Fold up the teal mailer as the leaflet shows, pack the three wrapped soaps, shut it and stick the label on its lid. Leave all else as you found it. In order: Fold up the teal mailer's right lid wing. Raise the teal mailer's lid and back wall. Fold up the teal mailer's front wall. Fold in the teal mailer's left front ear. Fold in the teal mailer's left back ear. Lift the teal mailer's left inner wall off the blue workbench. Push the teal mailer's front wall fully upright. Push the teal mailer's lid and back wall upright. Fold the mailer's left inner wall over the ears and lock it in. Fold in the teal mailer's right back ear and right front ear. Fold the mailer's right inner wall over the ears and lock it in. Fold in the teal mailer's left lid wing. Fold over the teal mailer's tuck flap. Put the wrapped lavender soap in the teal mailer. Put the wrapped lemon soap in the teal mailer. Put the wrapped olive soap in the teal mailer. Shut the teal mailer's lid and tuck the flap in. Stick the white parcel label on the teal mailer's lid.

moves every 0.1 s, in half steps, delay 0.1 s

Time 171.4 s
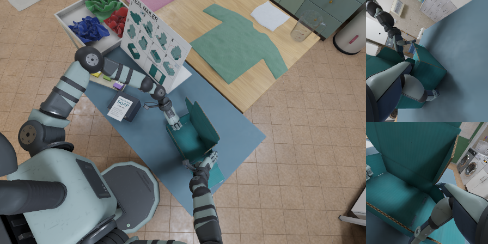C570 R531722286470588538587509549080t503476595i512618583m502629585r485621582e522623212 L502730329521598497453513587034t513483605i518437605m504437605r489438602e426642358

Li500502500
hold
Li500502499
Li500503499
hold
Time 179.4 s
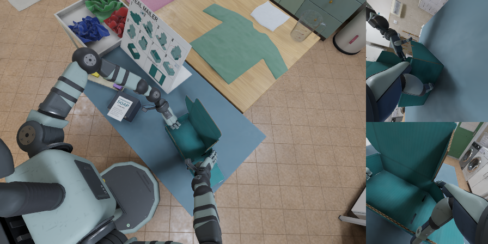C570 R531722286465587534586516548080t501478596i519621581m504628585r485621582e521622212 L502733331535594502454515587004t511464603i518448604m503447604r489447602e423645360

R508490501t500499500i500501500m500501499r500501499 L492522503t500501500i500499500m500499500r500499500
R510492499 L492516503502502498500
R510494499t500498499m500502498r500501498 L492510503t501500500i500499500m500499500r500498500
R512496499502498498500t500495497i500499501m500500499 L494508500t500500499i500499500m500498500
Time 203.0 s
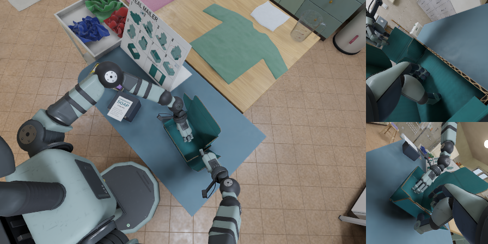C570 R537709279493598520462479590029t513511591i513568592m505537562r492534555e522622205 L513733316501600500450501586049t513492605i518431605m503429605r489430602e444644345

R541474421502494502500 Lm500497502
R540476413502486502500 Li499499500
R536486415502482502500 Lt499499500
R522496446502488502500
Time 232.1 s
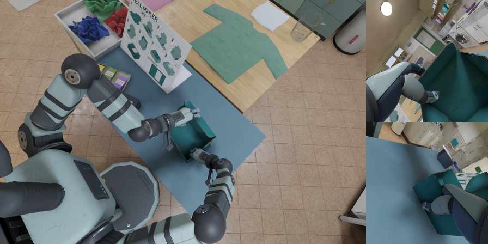C570 R530734288498600505423496563003t512543602i517560604m504557603r490556602e524637231 L521684319544587524425550458044t513487604i520431605m506432605r492466555e441611326

L502532506491502515500i500506499m499504500
L488530497491500517500m499504501
L479526489493500513500i499504500
L475526486i499503501m500504501
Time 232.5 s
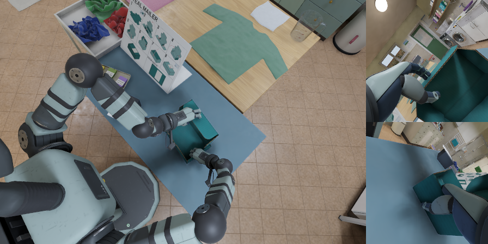C570 R530734288498600505423496563003t512543602i517560604m504557603r490556602e524637231 L520688319538590521421543456041t513487604i520435605m505433605r492466555e441612327

L473526486496500506500i500500501m500504500
L473528486i500498500
L477528488i500498500m500504500
L485520493i500498500
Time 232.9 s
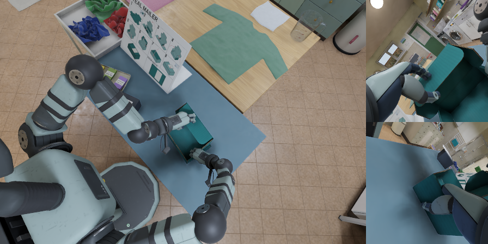C570 R530734288498600505423496563003t512543602i517560604m504557603r490556602e524637231 L514693315536591519420541456040t513487604i520435605m505436605r492466555e442612325

hold
L500506502m500499500
Lm500497500
L502508504500500500500
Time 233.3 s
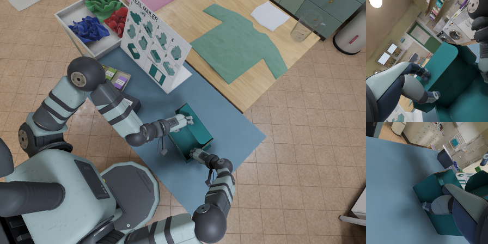C570 R530734288498600505423496563003t512543602i517560604m504557603r490556602e524637231 L513693315536591519420541456041t513487604i520433605m505436605r492466555e442612325

L506518506502500498500i500502500
L511528511504500496500
L519532515504500494500i500503500
L521524517502498494500
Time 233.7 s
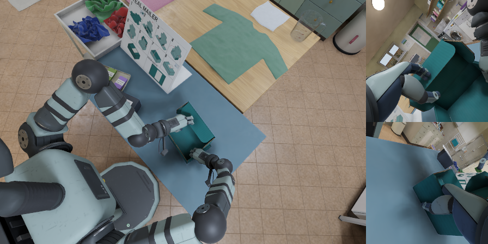C570 R530734288498600505423496563003t512543602i517560604m504557603r490556602e524637231 L515697316539590521422545457041t513487604i520434605m505435605r492466555e445615324

L504498504500498500500
L485468491498500504500e478478506
L477450488495500508500
L477446490495500508500i500499500
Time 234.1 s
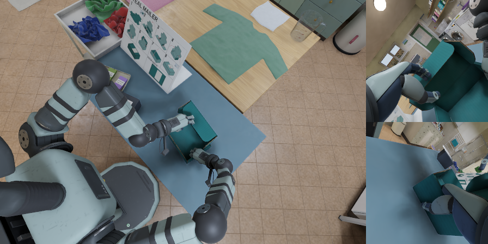C570 R530734288498600505423495563003t512543602i517560604m504557603r490556602e524637231 L514692315537591520421542456040t513487604i520436605m505435605r492466555e442612325

L477448488495500508500m500499501
L475454484495500508500m500499501
L483472489
hold
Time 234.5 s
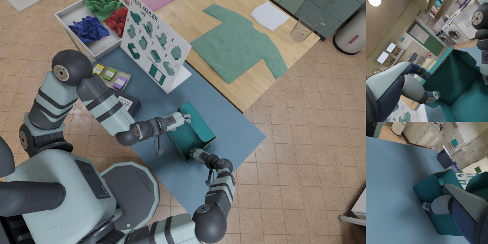C570 R530734288498600505423495563003t512543602i517560604m504557603r490556602e524637231 L509683312533593518419537455041t513487604i520435605m505434606r492466555e435605325

Lm500500499
hold
hold
hold
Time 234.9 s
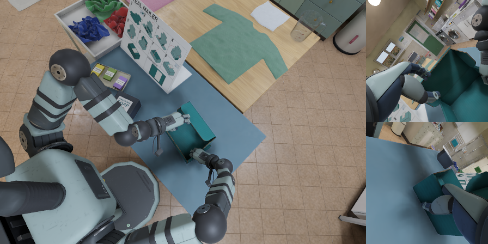C570 R530734288498600505423495563003t512543602i517560604m504557603r490556602e524637231 L509683312532593518419537455041t513487604i520435605m505434605r492466555e435605325

R495530492t503516491i500491498m500497499 L488504505498500506500
R496524494496500500500t500502499i500499500m500499500 L474510506495500510500
R498520494t500499500i500501500m500501500 L466512506493500511500
R498516496498500498500r500501500 L466512506493498511500
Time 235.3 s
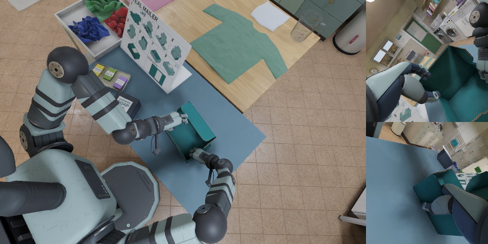C570 R530734288498600505422495563005t512541603i517561604m504558603r490556602e524637231 L505685313527595515417531454041t513487604i520435605m505434605r492466555e432605327

R498512496t500500499i500501500m500501500r500502500 L466510506495498510500
R500506496t500500499i500502501m500501501r500503500 L466510504495500510500
R500502498500500500500t500497500i500506501m500504501r500505500 L466510502495500512500
R500494500t500485501i500512501m500509501r500508500 L468510502493498513500
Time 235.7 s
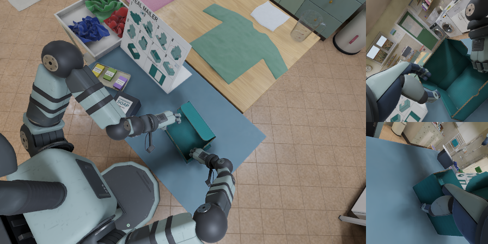C570 R530734288498600505422495563012t513538603i517564605m504561604r490560602e524637231 L497687314518598510415521451041t513487604i520435605m505434605r492466555e428604330

R498478498t500474501i501517501m500513502r500510500 L474508502495498508500
R496458496t500473501i501516500m500514501r500510500 L480506501496500506500
R494438494502502500500t500482501i501506500m500509501r500506500 L486504501
R493426490502504500500i500499500m500503500r500502500e490454467
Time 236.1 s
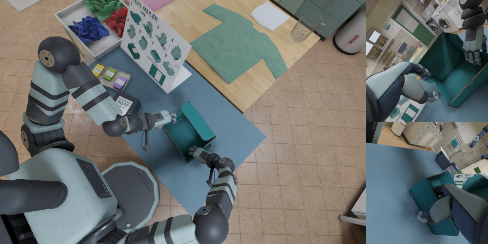C570 R530723288498600506423495564053t513512604i518580605m504575605r490571602e523630229 L493688314514599508415516451041t513487604i520435605m505434605r492466555e426604332

R497428480504508504500t500498500i500496500r500499500 L496500498
R500438468507514508500i500496500m500498500r500498500
R505450454509522511500i500497500m500498500
R506460445511528513500i500497500m500497500
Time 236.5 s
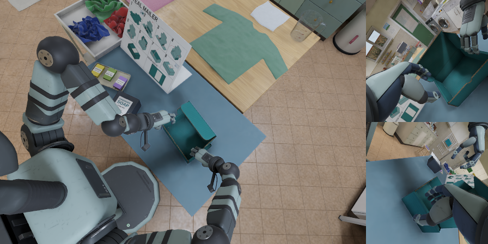C570 R530711280493599511432487572051t512511604i518575605m504573605r490569602e521622216 L493688314514599508414516451041t513487604i520435605m505434605r492466555e426604332

R506466441513530515500i500497500m500497500
R504468446513528515500i500497500m500497500
R502480466509518509500i500497500m500497500
Ri500497500m500497500
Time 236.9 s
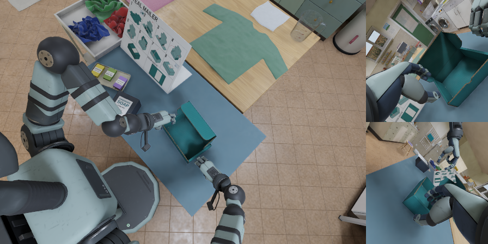C570 R532706271488597520446476581048t513511604i517572605m504570605r490569602e520621198 L493688314514599508414516451041t513487604i520435605m505434605r492466555e426604332

Ri500497500
R498500504500500500500i500497500
hold
hold
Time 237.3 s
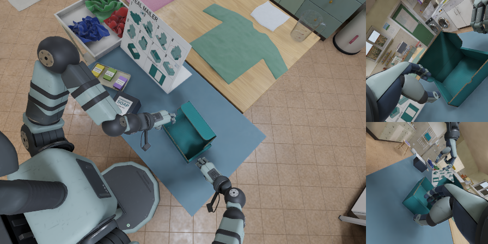C570 R532706272487597521447476581045t513511604i517569605m504568605r490569602e520622198 L493689314514599508415516451041t513487604i520435605m505434605r492466555e426604332

hold
R496498498 L496498498
R494498498 L494498498
R494498498 L492498499
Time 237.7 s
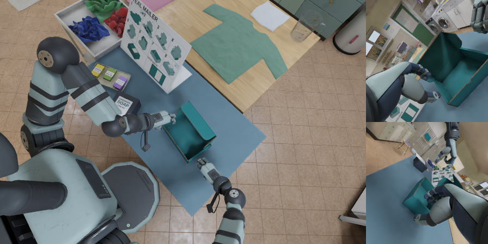C570 R532706271487597521447476581045t513511604i517569605m504568605r490569602e520621198 L493688314514599508415516451041t513487604i520435605m505434605r492466555e426604332

L494498498
hold
hold
B499498500
B494492500
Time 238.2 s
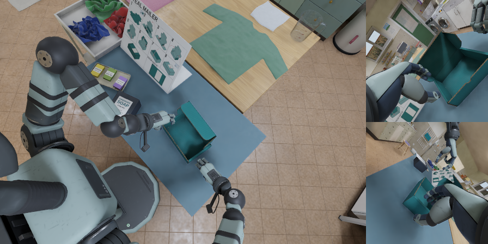C570 R531706271487597521447476581045t513511604i517569605m504568605r490569602e520621197 L493688314514599508415516451041t513487604i520435605m505434605r492466555e426603331

B486480500
B478468500
B471458500
B467453499
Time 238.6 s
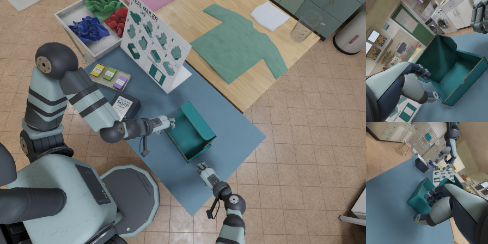C570 R532705261488597520446476581045t513511604i517569605m504568605r490569602e520621183 L493688303514599507415516451041t513487604i520435605m505434605r492466555e426603317

B466451499
B468453500
B472459501
B478469500
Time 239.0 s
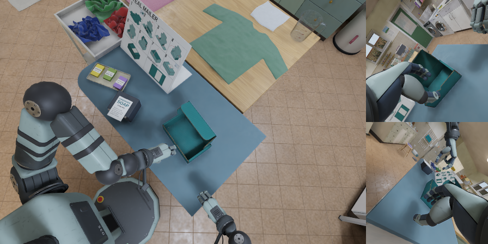C570 R533705234487597521447475581045t513511604i517569605m504568605r490569602e522621159 L494688276514599509414516451041t513487604i520435605m505434605r492466555e427604293

B486480500
hold
hold
hold
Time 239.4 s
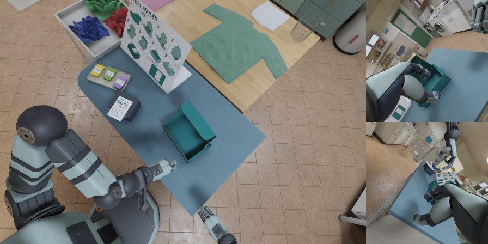C570 R533705225487597521447475581045t513511604i517569605m504568605r490569602e522621153 L495688268514599508415517451041t513487604i520435605m505434605r492466555e427604287

hold
hold
hold
hold
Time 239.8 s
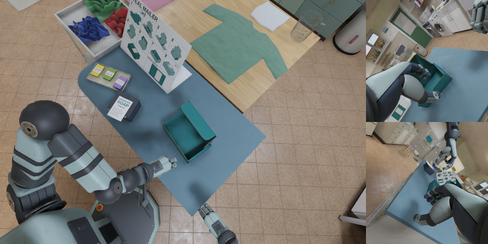C570 R533706227487597521446476581045t513511604i517569605m504568605r490569602e522621153 L495688269514599508414516451041t513487604i520435605m505434605r492466555e427603287

hold
hold
hold
L492500507i500499500
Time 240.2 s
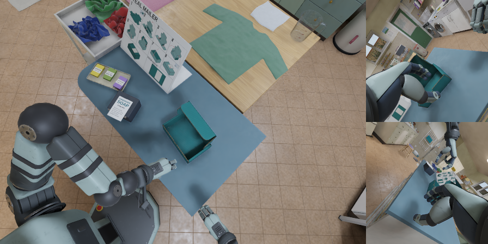C570 R533706226487597521447476581045t513511604i517569605m504568605r490569602e522621153 L495688269514599508414516451041t513487604i520435605m505434605r492466555e427604287

L477508546500496500500t500504500i500495500m500496500
L460516591498492502500t500507500i500492500m500493500
L450522618496490502500t500510500i500490500m500490500
L448524622496490502500t500511500i500489500m500489500e412552588
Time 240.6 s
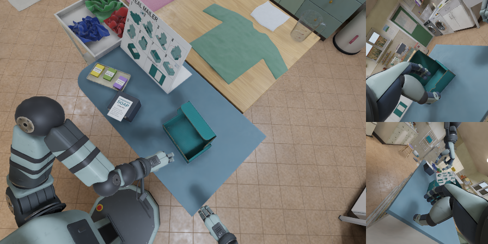C570 R534706226487597521447476581045t513511604i517569605m504568605r490569602e522621153 L490690281513599508416515448050t513492604i520429605m505429605r492466555e416608299

L448522618498490502500t500512500i500490500m500489500e409558576
L450520614498488504500t500512499i500490500m500489500e406560565
L452518614498488504500i500495500
L452520614498488502500i500496499
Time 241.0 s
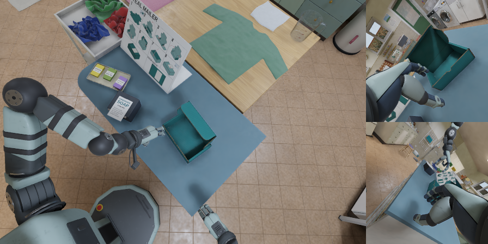C570 R533706226487597521447476581045t513511604i517569605m504568605r490569602e522621153 L478695310510599507421512440080t513507604i520415605m505414605r492466555e396620313

L452520616498488502500i500498500
L452520616498488502500
L450520614498488502500
L450520612498488504500
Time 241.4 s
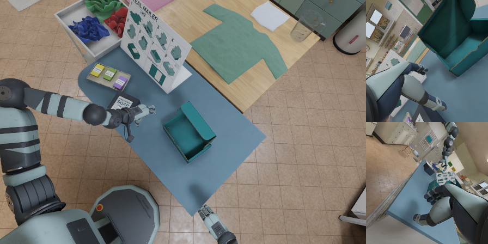C570 R533705226487597521447476581045t513511604i517569605m504568605r490569602e522621153 L469699332508599506426510433081t513508604i520413605m505413605r492466555e379632317

L448520612498486504500
L447522610498486502500
L443526608496484502500
L439530606496484504500e492526505
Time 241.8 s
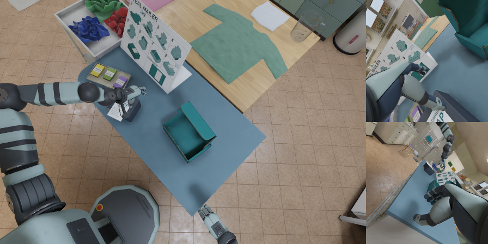C570 R533705226487597521447476581045t513511604i517569605m504568605r490569602e522621153 L457704356506600504433507426081t513508604i520413605m505413605r492466555e373639317

L437534603498484504500e500524506
L433538597498482504500e509518507
L430542587498482504500e511516507
L429544577498482504500
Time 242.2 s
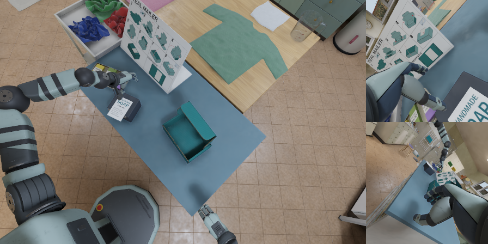C570 R533705227487597521447476581045t513511604i517569605m504568605r490569602e522621153 L443712378502600502443503418081t513508604i520413605m505413605r492466555e373643318

L432546563498484502500
L441542548498486502500
L464526527
hold
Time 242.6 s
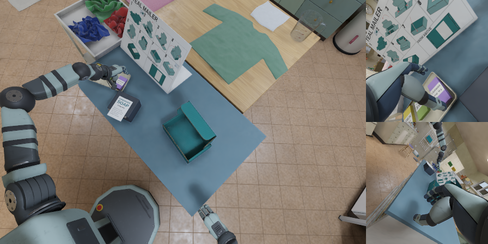C570 R533705227487597521447476581045t513511604i517569605m504568605r490569602e522621153 L430722390500600500452500412081t513508604i520413605m505413605r492466555e374647319

hold
hold
hold
hold
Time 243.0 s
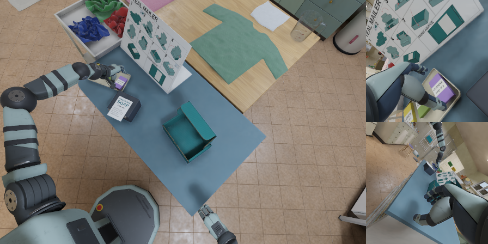C570 R533705227487597521447476581045t513511604i517569605m504568605r490569602e522621153 L429722391500600501452501412081t513508604i520413605m505413605r492466555e374647319

L502498496
hold
hold
hold
L498516500500502500500m500499500
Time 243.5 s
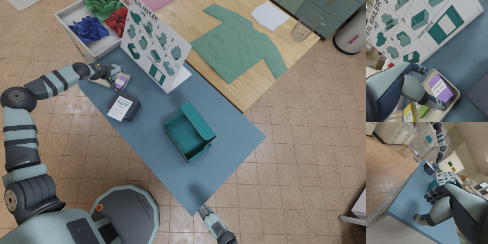C570 R533705227487597521447476581045t513511604i517569605m504568605r490569602e522621153 L430722390500600501452501412081t513508604i520413605m505413605r492466555e375647319

L496534504500504500500
L496538504
L500528500500502500500
L502516504
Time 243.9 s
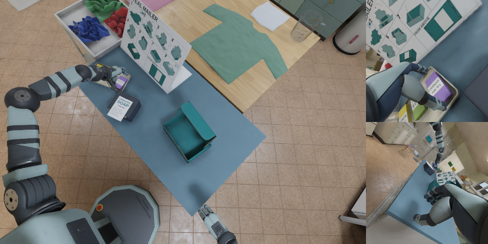C570 R533706227487597521447476581045t513511604i517569605m504568605r490569602e522621153 L430729391499600500450500413081t513508604i520413605m505412605r492466555e377649320

L507508508
L507508508
L504512504
hold
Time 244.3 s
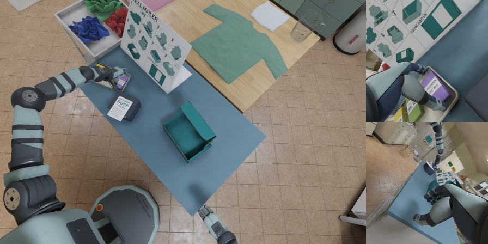C570 R533705226487597521447476581045t513511604i517569605m504568605r490569602e522621153 L431732393500600500450500414081t512509603i520413605m505412605r492466555e381650321

L498502498
Lm500499500
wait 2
Lm500499500
Lm500498500
L498498500t500500499
hold
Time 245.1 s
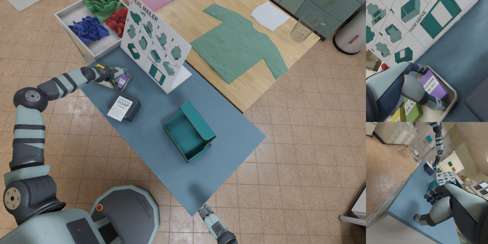C570 R533705227487597521447476581045t513511604i517569605m504568605r490569602e522621153 L431732393500600500450500414081t513508604i520413605m506412605r492466555e381650321

Lt500501499
Lt500501501
Lt500500501
Lt500496502i500502501m499500500
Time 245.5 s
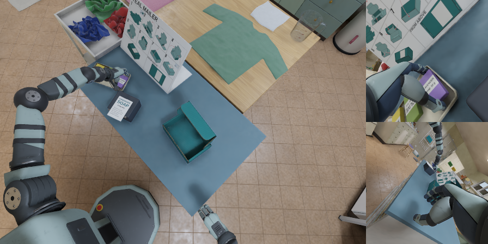C570 R533705227487597521447476581045t513511604i517569605m504568605r490569602e522621153 L431733394500600500450500414081t513508604i520413605m506412605r492466555e381650321

Lt500492501i500505501m500504500
Lt500493501i500505501m500505500
Li500503500
Lt500501500i500496499m500505500
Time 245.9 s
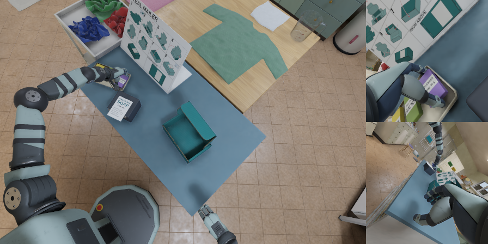C570 R533705227487597521447476581045t513511604i517569605m504568605r490569602e522621153 L431732394500600500450500414075t513504604i520417606m505416605r492466555e381650321

Lt500501500m500505500
Lm500505500
Lm500505500
Lt500496501i500501500m500501500
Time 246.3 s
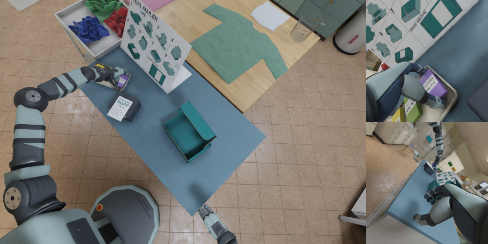C570 R533705227487597521447476581045t513511604i517569605m504568605r490569602e522621153 L431733394500600500450500414077t513506604i520413605m505421605r492466555e381650321

Lt500491502i500504501m500502500r500500499
Lt500485502i500506502m500505500r500500497
Lm500507500
Li499504501m500509500
Lr500500498
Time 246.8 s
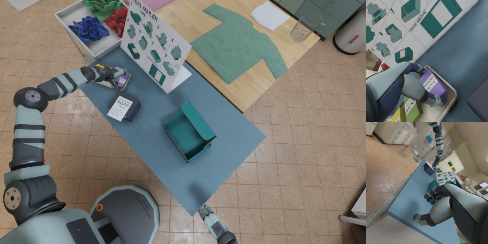C570 R533705227487597521447476581045t513511604i517569605m504568605r490569602e522621153 L431732394500600500450500414071t513502605i520417606m505420605r492466552e381650321

Lr500500498
Li500503501r500500498
hold
Lr500500498
L500480496
L502458496
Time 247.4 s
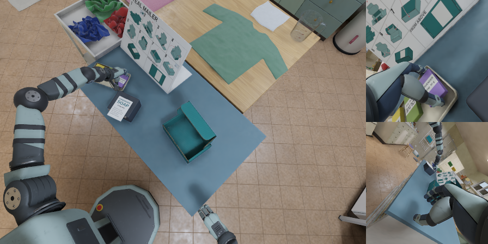C570 R533706227487597521447476581045t513511604i517569605m504568605r490569602e522621153 L431731394500600500450500414072t513502605i520416606m505420605r492466549e381650321

L521440485500502500500t499489501i500504501r500499498
L544432467500506500500
L569430447500510500500
L582434432500514500500e514472497
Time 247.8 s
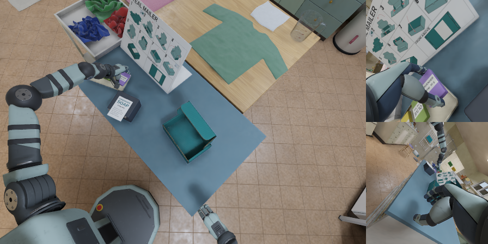C570 R533705227487597521446476581045t513511604i517569605m504568605r490569602e522621153 L439718388500600500446500416072t512502605i520417606m505420605r492465547e380643320

L585442418500514500500m500508500r500499499e516474497
L582450408500514500500e522470496
L577460402500514500500
L575468397500514500500
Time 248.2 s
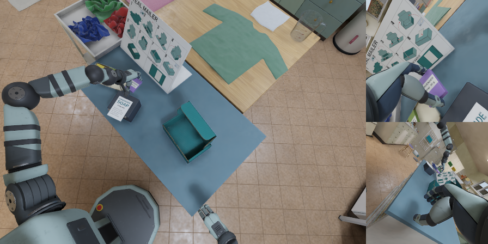C570 R533705227487597521446476581045t513511604i517569605m504568605r490569602e522621153 L459707367500600501437500422072t512502605i520417606m505420605r492464547e383637319

L571476391500514500500
L569482389500514500500
L569490389498514500500
L566494387498512500500
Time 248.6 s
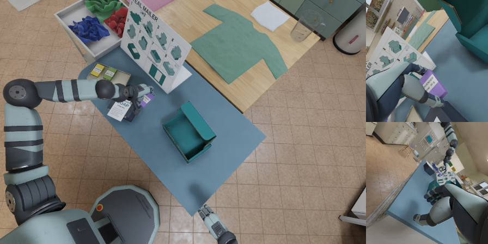C570 R533705226487597521447476581045t513511604i517569605m504568605r490569602e522621153 L474705344499600500429500429072t512502605i520417606m505420605r492464546e391631318

L568500387500512500500e569482489
L569504389500512498500
L571510391500514500500
L573512395500514500500
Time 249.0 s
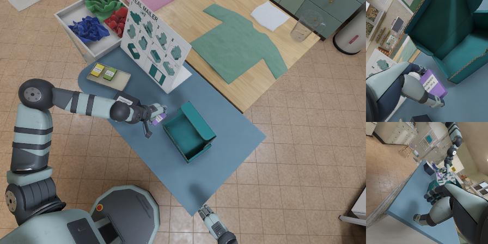C570 R533706226487597521447476581045t513511604i517569605m504568605r490569602e522621153 L488706323500600500424500435072t512502605i520417606m505420605r492464546e407626315

L571514401500512500500
L568514411498510498500
L565514421498510498500e580510466
L559514432500508498500t501489501e574516467
